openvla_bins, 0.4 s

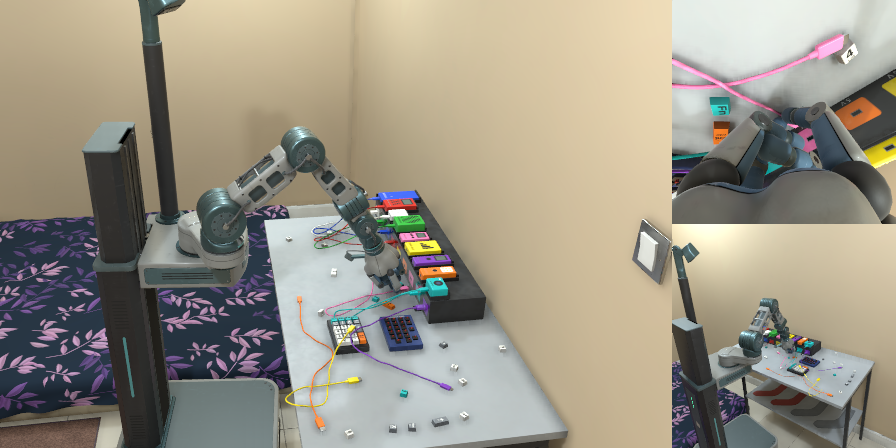R 173 186 2027, 39 73 57, 84 -53 11, 0, tips 0 21 128, 9 0 157, 0 -19 95, -8 0 156. Base. Camera 1115, 2 -89 -46

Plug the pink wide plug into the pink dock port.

111 131 122 128 128 128 0 128 128 128 128 128 128 128 128 128 128 128 128 128 128 128
